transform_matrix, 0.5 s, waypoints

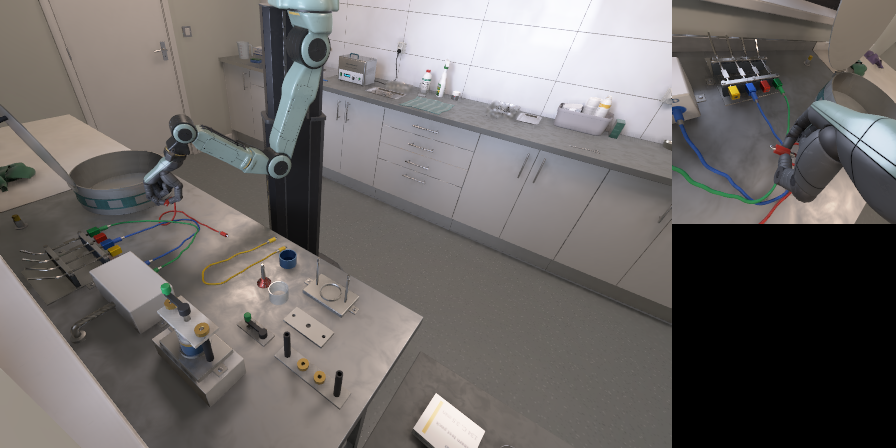R 199 -508 112, 23 13 -96, -37 -90 -21, 0, tips 21 43 127, 25 68 129, 8 54 76, -13 51 67. Base. Camera 1231 -344 745, -74 32 -59, 35 94 7
matrix: 0.897 -0.374 0.234 0.199 -0.410 -0.902 0.131 -0.508 0.162 -0.214 -0.963 0.112; gripper: 0.000; thumb: 0.021 0.043 0.127; index: 0.025 0.068 0.129; middle: 0.008 0.054 0.076; ring: -0.013 0.051 0.067
base: 0.000 0.000 0.000

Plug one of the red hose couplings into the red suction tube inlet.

matrix: 0.575 -0.780 0.246 0.217 -0.791 -0.607 -0.078 -0.599 0.210 -0.150 -0.966 0.089; thumb: 0.028 0.071 0.109; index: 0.030 0.043 0.112; middle: 0.008 0.053 0.076
